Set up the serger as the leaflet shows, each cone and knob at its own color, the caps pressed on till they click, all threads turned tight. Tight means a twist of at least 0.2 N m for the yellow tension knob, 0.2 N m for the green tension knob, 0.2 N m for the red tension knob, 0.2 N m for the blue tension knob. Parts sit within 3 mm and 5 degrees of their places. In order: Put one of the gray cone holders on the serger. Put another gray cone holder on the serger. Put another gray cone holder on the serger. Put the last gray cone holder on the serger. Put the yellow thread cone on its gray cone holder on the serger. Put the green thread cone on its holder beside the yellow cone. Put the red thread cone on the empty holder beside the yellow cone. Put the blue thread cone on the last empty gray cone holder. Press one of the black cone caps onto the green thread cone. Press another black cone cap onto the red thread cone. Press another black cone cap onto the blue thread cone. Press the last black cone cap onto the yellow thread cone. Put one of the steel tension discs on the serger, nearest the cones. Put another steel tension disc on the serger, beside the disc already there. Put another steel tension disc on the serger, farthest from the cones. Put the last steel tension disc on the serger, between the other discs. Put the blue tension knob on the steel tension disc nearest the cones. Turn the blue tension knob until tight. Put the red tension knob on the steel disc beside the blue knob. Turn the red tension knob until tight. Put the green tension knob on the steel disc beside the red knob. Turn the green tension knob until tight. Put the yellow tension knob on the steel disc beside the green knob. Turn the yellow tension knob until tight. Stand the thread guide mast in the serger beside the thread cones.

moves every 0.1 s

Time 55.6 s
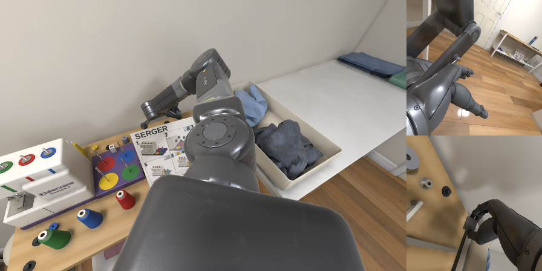C549 R468647414566570526464500593026t515526624i524568625m506566625r490543556l478542551e505561367 L498721145565547440431503427096t515512623i521394624m504394625r487393622l472396602e472631152 E423549

R502514500
hold
hold
hold
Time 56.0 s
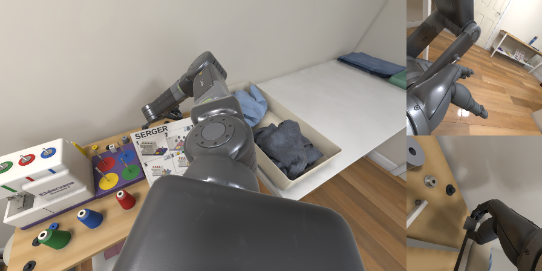C549 R468650415567569525465500594026t515526624i524568625m506566625r490543556l478542551e502563367 L498721145565547440431503427096t515512623i521394624m504394625r487393622l472396602e471631152 E423549

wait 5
R498499499
hold
hold
hold
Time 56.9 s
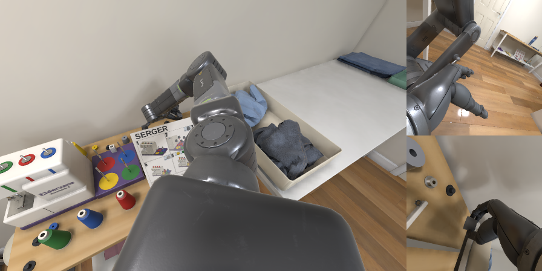C549 R468650415567569525465500594026t515526624i524568625m506566625r490543556l478542551e502563367 L498721145565547440431503427096t515512623i521394624m504394625r487393622l472396602e472631152 E423549

R499506499
R499513499t502516496
R499518499
R499518500
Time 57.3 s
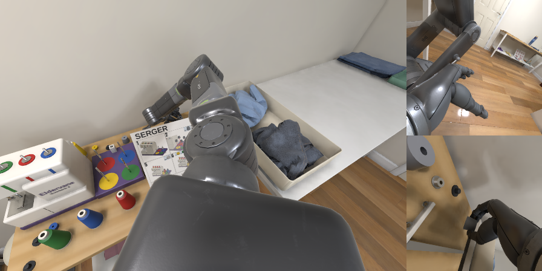C549 R468655415567569525465500594026t515526624i524568625m506566625r490543556l478542551e500565367 L498721145565547440431503427096t515512623i521394624m504394625r487393622l472396602e472631152 E423549

R499518499
R500517499
R499513499
R500508499
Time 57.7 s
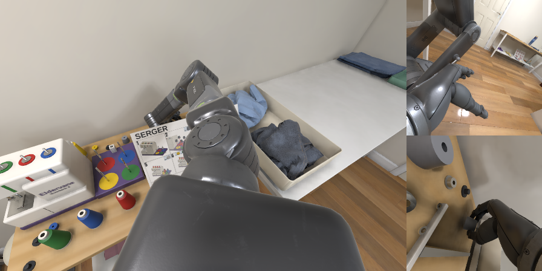C549 R468662414568569525465500594026t515526624i524568625m506566625r490543556l478542551e496569366 L498721145565547440431503427096t515512623i521394624m504394625r487393622l472396602e472631152 E423549

R499503500
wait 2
R499499499
hold
Rt501509498i499494498m500498499
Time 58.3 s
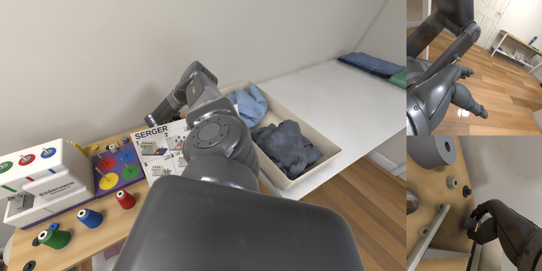C549 R468662415567569525465500594026t515526624i524568625m506566625r490543556l478542551e495569365 L498721145565547440431503427096t515512623i521394624m504394625r487393622l472396602e472631152 E423549

Rt500499500i500499500m500499500
Ri500501500m500501500
Rt500499500i500502500m500502500
Rt500499500i500502500m500503500
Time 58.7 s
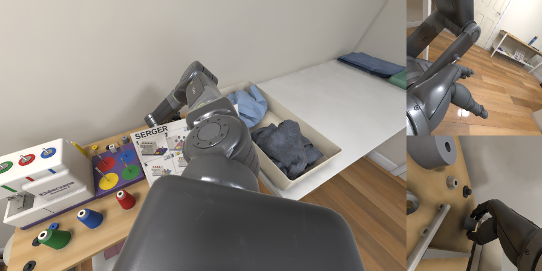C549 R468662415567569525465500594030t514524624i524570625m506568625r490543556l478542551e495569365 L498721145565547440431503427096t515512623i521394624m504394625r487393622l472396602e472631152 E423549

Rt500498500i500503500m500503500
Rt500492500i500508500m500509500r500498504l500499502
Rt501490500i500509500m500510500r500499503l501497503
Rm500508501r500498507l501498505
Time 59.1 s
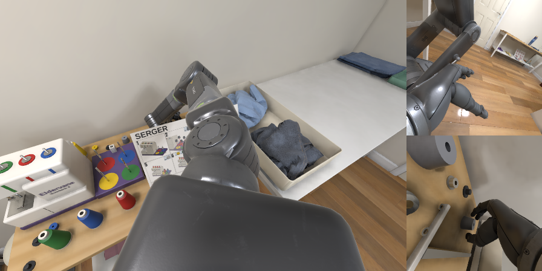C549 R468662415567569525465500594047t515516624i524578625m506578625r490542559l478539554e495569365 L498721145565547440431503427096t515512623i521394624m504394625r487393622l472396602e472631152 E423549

Rl500499503
Rm500502500r500500504l500500502
Rm500501500r500500502l500500502
Rr500500502
Rl501500502
Rr500500502l501500502
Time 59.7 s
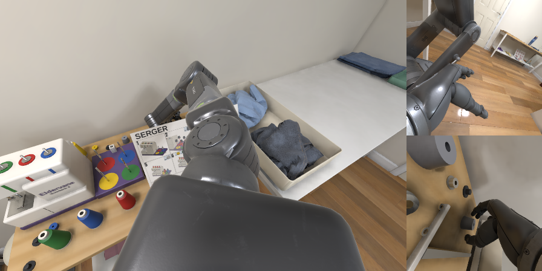C549 R468662415567569525465500594052t515513624i524580625m506580625r490541566l479539559e495569365 L498721145565547440431503427096t515512623i521394624m504394625r487393622l472396602e472631152 E423549

hold
Rl500500501
R499497499
R499490499
R499481499
R499475500
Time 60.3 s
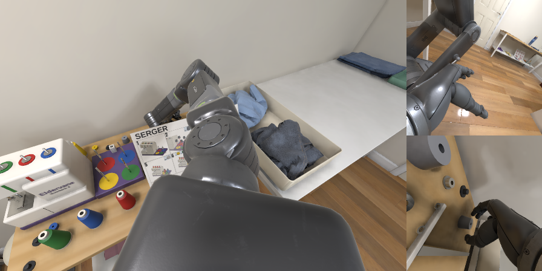C549 R468659414567569525465500594052t515513624i524580625m506580625r490541566l479539560e497567366 L499721145565547440431503427096t515512623i521394624m504394625r487393622l472396602e472631152 E423549

R500473500
R499474500
R499476499
R499484499
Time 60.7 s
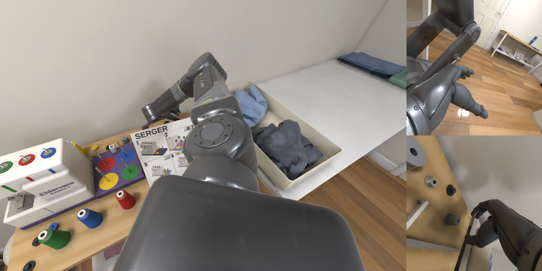C549 R468649415567570525465500594052t515513624i524580625m506580625r490541566l479539560e503563367 L498721145565547440431503427096t515512623i521394624m504394625r487393622l472396602e471631152 E423549

R499493499
hold
hold
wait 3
R490498496500499502500t500501500m500499500e496497500
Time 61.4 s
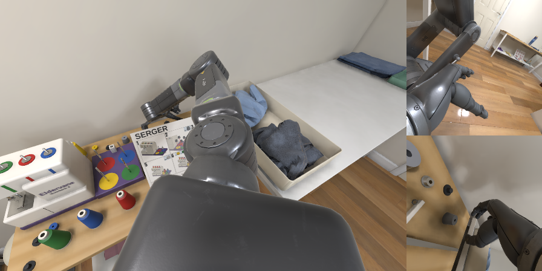C549 R468648414567570525465500594052t515513624i524580625m506580625r490541566l479539560e504563367 L498721145565547440431503427096t515512623i521394624m504394625r487393622l472396602e472631152 E423549

R480497491499498504500t500512499i499494500m500494499r500500498l500500499e493497500
R465496485497495508500t500502500i500498500m500498500r500499500l501500500e491497500
R456495480495492511500t500509499i500495499m500495499r500500499
R451494478493490514500t500497501i501500500m500500501r500500501
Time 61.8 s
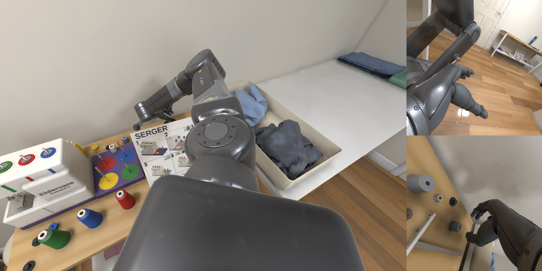C549 R456647410559577526459500591042t515519624i524576625m506577625r490540566l479539559e501561367 L498721145565547440431503427096t515512623i521394624m504394625r487393622l472396602e472631152 E423549

R453495479493489514500
R456495481492489514500m500501500
R457495482492489514500
R458496482491490514500
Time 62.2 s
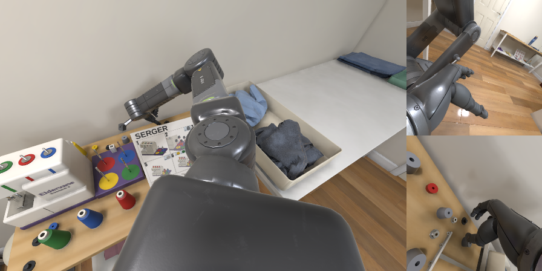C549 R438646402539589525446500584044t515517625i524576625m506576625r490540566l479539560e500561367 L499721145565547440431503427096t515512623i521394624m504394625r487393622l472396602e472631152 E423549

R459497482490490514500i499500500
R459497482489489514500
R458497482490489513500
R455499481489489512500
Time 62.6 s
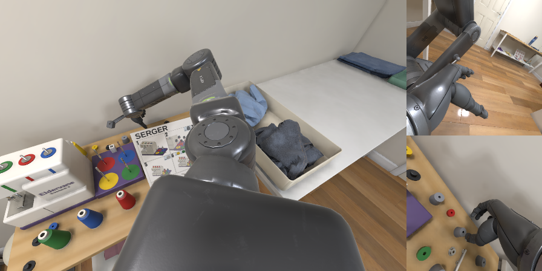C549 R421645395519597516434500576044t515517625i523576625m506576625r490540566l479539560e498561367 L499721145565547440431503427096t515512623i521394624m504394625r487393622l472396602e472631152 E423549

R454502481489490512500e481502497
R452508481489490511500 Le499500501
R455514482490491510500
R469519487493494506500
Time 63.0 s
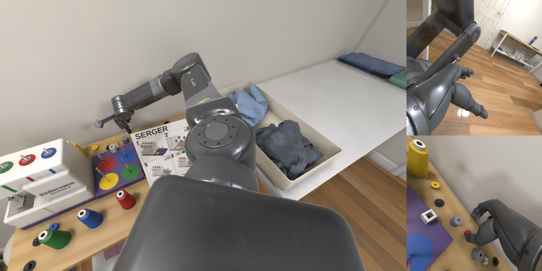C549 R403649387504600503425501566044t515517625i523576625m506576625r490540566l479539560e489564365 L499721145565547440431503427096t515512623i521394624m504394625r487393622l472396602e472631152 E423549

R485518493496497504500
R496512498
R500505499
hold
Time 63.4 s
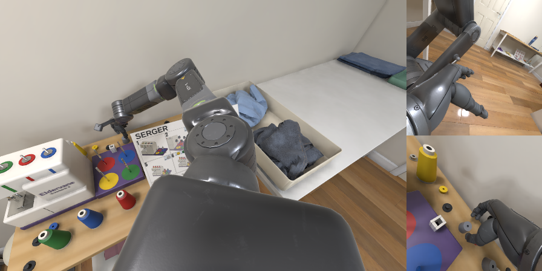C549 R399654386500600499423500564044t515517625i523576625m506576625r490540566l479539560e486567364 L499721145565547440431503427096t515512623i521394624m504394625r487393622l472396602e472631152 E423549

hold
hold
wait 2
R499510500
R499520500
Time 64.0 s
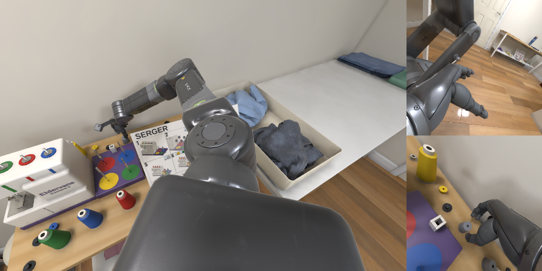C549 R399655386500600500423500564044t515517625i523576625m506576625r490540566l479539560e486567364 L499721145565547440431503427096t515512623i521394624m504394625r487393622l472396602e472631152 E423549

R499522499
R499514499501500500500
R499506499
hold
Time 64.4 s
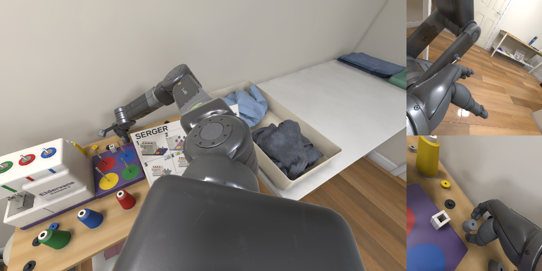C549 R399661386500600500423500564044t515517625i523576625m506576625r490540566l479539560e483570363 L499721145565547440431503427096t515512623i521394624m504394625r487393622l472396602e472631152 E423549

hold
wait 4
Rt500507499i500494500m500495500
Rt500512499i500489500m500489500
Rt500512500i500488500m500489500
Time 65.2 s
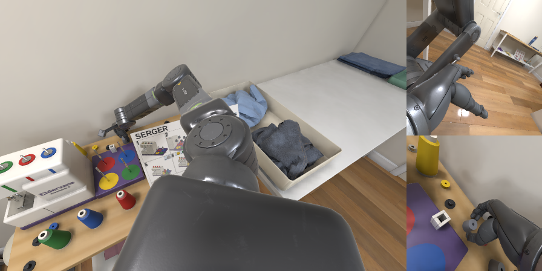C549 R399661386500600500423500564033t515523624i523571626m506571625r490540566l479539560e483570363 L499721145565547440431503427096t515512623i521394624m504394625r487393622l472396602e472631152 E423549

Rt500504500i500495500m500495500
Rt500506498i500497499m500498499r500500499l500500499
Rt502517494i499493497m499494497r500500497l500500498
Rt503527490i498488496m499489495l500500497
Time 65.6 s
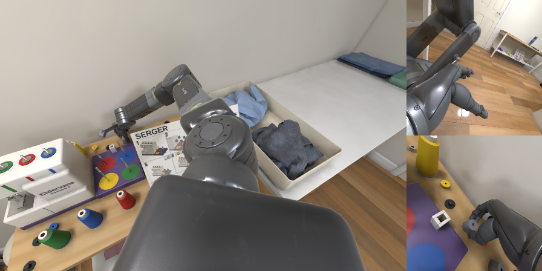C549 R399661386500600500423500564024t515528624i524567625m506567625r490540565l479539559e483570363 L499721145565547440431503427096t515512623i521394624m504394625r487393622l472396602e472631152 E423549

Rt502525491r500500497
R500494499t502524492i498485496m500488496r500500497l501501497e501494501
R500484499500499500500r500500497e504489503
R498470496500496500500r500500497l501501498 Le500500500
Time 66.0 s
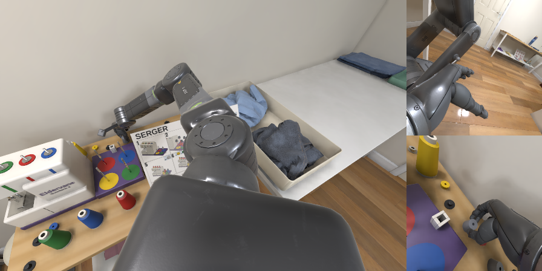C549 R399659386500600500423500564022t515529624i523566625m506566625r490540561l479540555e484569363 L499721145565547440431503427096t515512623i521394624m504394625r487393622l472396602e471631153 E423549

R497458489500491500500t502525491m500488495r500500497l500500498
R495451479500486500500
R494450471500483500500r500501497l500500498
R493455464500482499500
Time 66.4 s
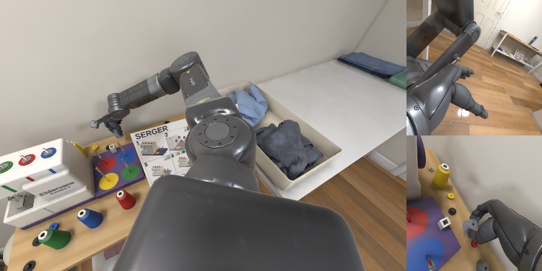C549 R397642379500600501414499550022t515529624i523566625m506566625r490540558l479540553e490561366 L499721145565547440431503427096t515512623i521394624m504394625r487393622l472396602e472631152 E423549

R492459459499481500500
R491462456499481500500r499501499l500501499e505485502
R491465455499481500500
R490468453500482499500
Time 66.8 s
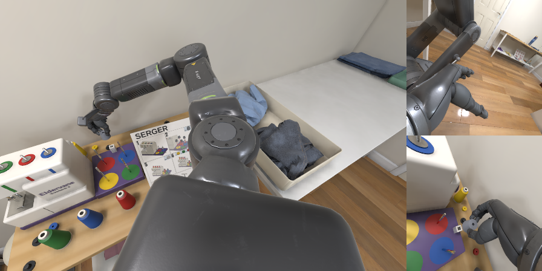C549 R394627363499600500404499527022t515529624i523566625m506566625r490542557l479541551e493556367 L499721145565547440431503427096t515512623i521394624m504394625r487393622l472396602e472631152 E423549

R490474450500484499500r500501499l500501499
R491485457500487500500
R494502474500492500500
R497511489
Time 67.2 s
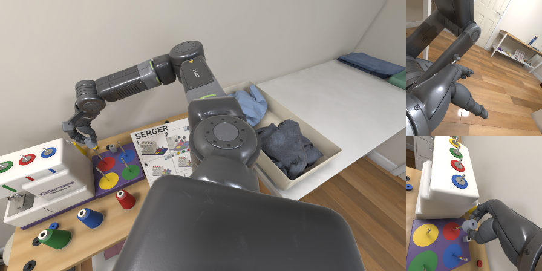C549 R391621347500600501400500509022t515529624i523566625m506566625r490542556l478542551e489555366 L499721145565547440431503427096t515512623i521394624m504394625r487393622l472396602e472631152 E423549

hold
R499502499499500500500
hold
hold
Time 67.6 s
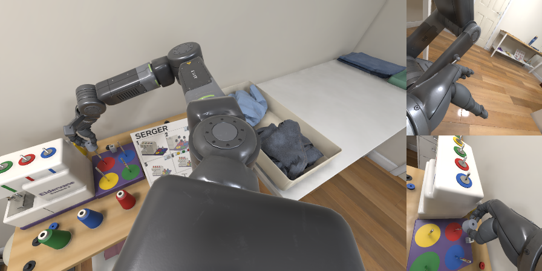C549 R391623346500600500400500508022t515529624i523566625m506566625r490542556l478542551e488556366 L499721145565547440431503427096t515512623i521394624m504394625r487393622l472396602e472631152 E423549

hold
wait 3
R499501500501500501500
R498502500501500502500
R499504499
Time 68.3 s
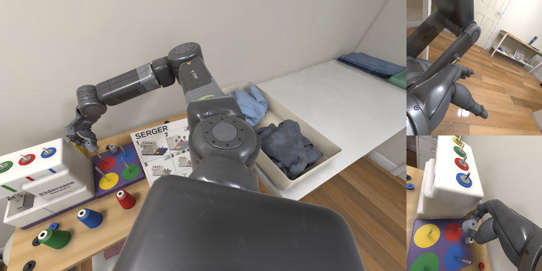C549 R391624346499600500400499508022t515529624i523566625m506566625r490542556l478542551e489556366 L499721145565547440431503427096t515512623i521394624m504394625r487393622l472396602e472631152 E423549

R499505499
R499506499
R499508500
R500510500
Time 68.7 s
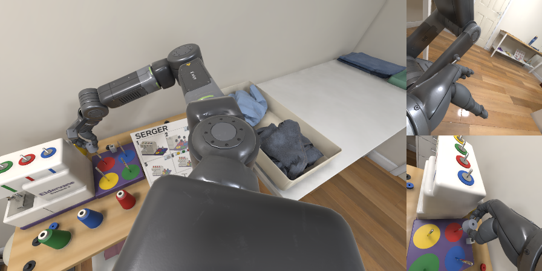C549 R391626346498600500400498508022t515529624i523566625m506566625r490542556l478542551e488557366 L499721145565547440431503427096t515512623i521394624m504394625r487393622l472396602e472631152 E423549

R500515500
R499527499
R499540499e488511496
R499548499
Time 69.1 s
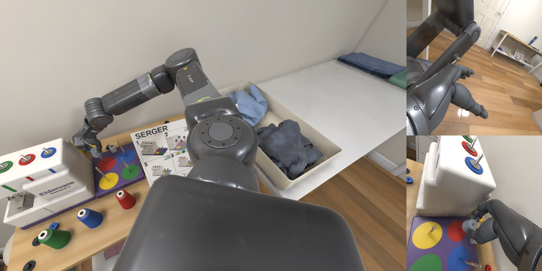C549 R391636347498600500400498508022t515529624i523566625m506566625r490542556l478542551e486560365 L499721145565547440431503427096t515512623i521394624m504394625r487393622l472396602e472631152 E423549

R499546499
R500537499
R500524499
R499513500
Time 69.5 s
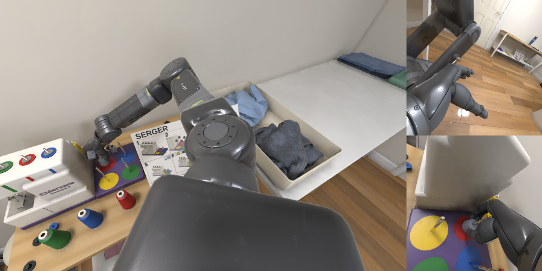C549 R391652346498600500400498508022t515529624i523566625m506566625r490542556l478542551e482566363 L499721145565547440431503427096t515512623i521394624m504394625r487393622l472396602e472631152 E423549

R499508500
hold
R500501499
Rt501525491r500501500
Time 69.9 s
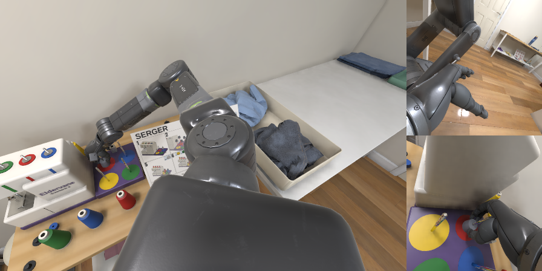C549 R391654346498600500400498508022t515528624i523566625m506566625r490542556l478542551e481567363 L499721145565547440431503427096t515512623i521394624m504394625r487393622l472396602e472631152 E423549

hold
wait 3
R500500500
hold
hold
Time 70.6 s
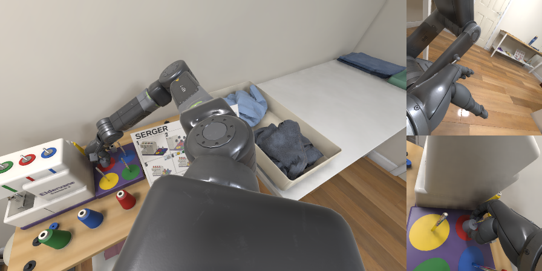C549 R391654347498600501400498508022t515529624i523566625m506566625r490543556l478542551e481567363 L499721145565547440431503427096t515512623i521394624m504394625r487393622l472396602e472631152 E423549

R500500500500501500500t501513497i499493498m500494498
R500500500500502500500t501500500i500499500m500499500
R500500499500501500500t500499500i500501500m500501500
R500500499500499500500t500499500i500502500m500502500
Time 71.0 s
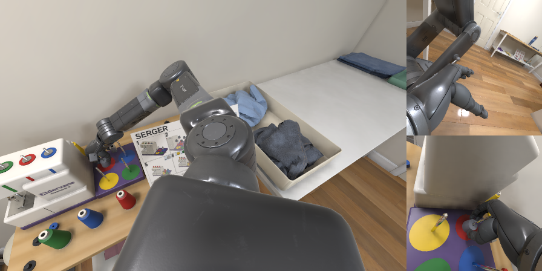C549 R391654346498600500400498510026t515526624i524567626m506567625r490543556l478542551e482568363 L499721145565547440431503427096t515512623i521394624m504394625r487393622l472396602e472631152 E423549

R499500499500499500500t500499500i500502500m500502500
R499500500500501500500t500498500i500503500m500503500
R499500500500500500500t500491500i500508500m500508500r500498503l500499503
R500498500r500497504
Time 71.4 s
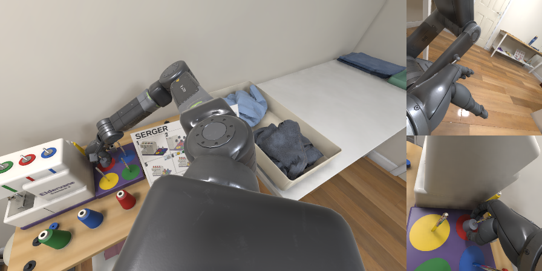C549 R391654346498600500400498509037t515521624i524573626m506574625r490542558l478541552e482568363 L499721145565547440431503427096t515512623i521394624m504394625r487393622l472396602e472631152 E423549

R500489500r500498507l501498506
R499476499500499500500l500499503
R499458499r500499503
R499446501r500500502l500500502e511477506
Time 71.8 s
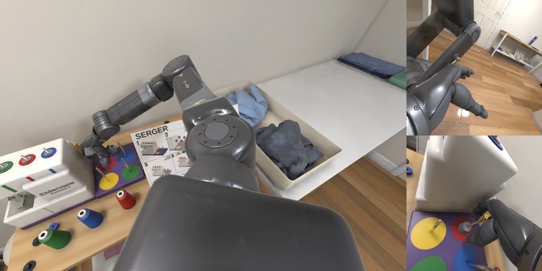C549 R391643346498600500400498508044t515517624i524576626m506576625r490540563l478540556e484564364 L499721145565547440431503427096t515512623i521394624m504394625r487393622l472396602e472631152 E423549

R500441506r500500502e516475507
R502447514500499499500r500500502e515480505
R506468532500498499500l501500502e518487505
R508489548500497499500r500500501
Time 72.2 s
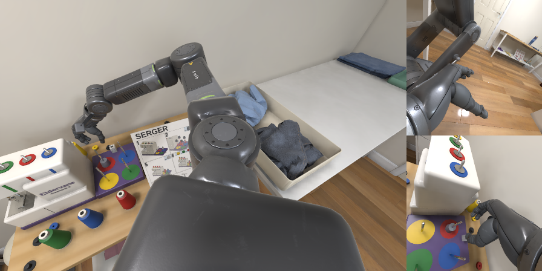C549 R392626355498600501400498506044t515517624i524576626m506576625r490540566l479540559e490556367 L499721145565547440431503427096t515512623i521394624m504394625r487393622l472396602e472631153 E423549

R511509558500497499500
R513514558500496499500l500499501
R519518556500495500500
R526519551500495500500
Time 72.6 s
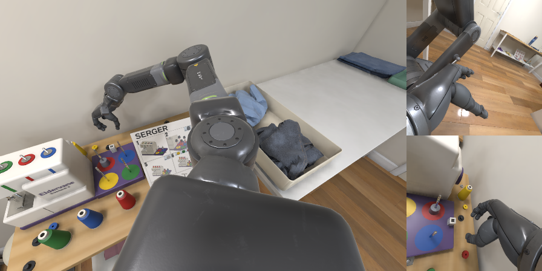C549 R399632377499600500400499501044t515517624i524576626m506576625r490540566l479539560e495558367 L499721145565547440431503427096t515512623i521394624m504394625r487393622l472396602e472631151 E423549

R536519545500495500500
R543518538500495500500
R548518531500496500500
R550520526501496499500
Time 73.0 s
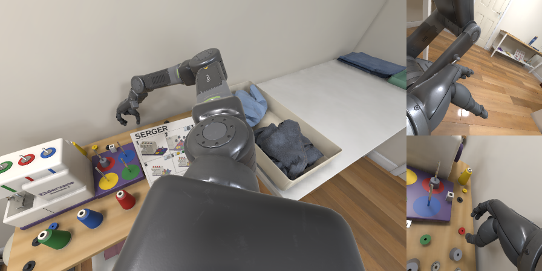C549 R416639392499600499400499495044t515517624i524576626m506576625r490540566l479539560e504560367 L499721145565547440431503427096t515512623i521394624m504394625r487393622l472396602e472631151 E423549

R548526522501496499500
R542531519500496499500
R527532512
R511526505
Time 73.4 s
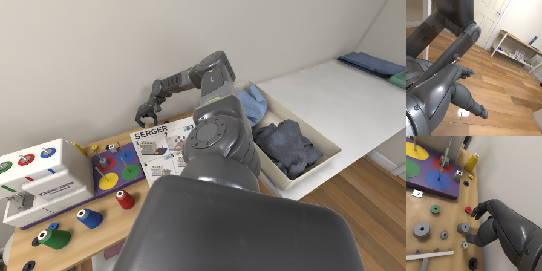C549 R430651398500600499400500491044t515517624i524576626m506576625r490540566l479539560e509562367 L498721145565547440431503427096t515512623i521394624m504394625r487393622l472396602e471631151 E423549

R501516500
hold
hold
hold
R499499499
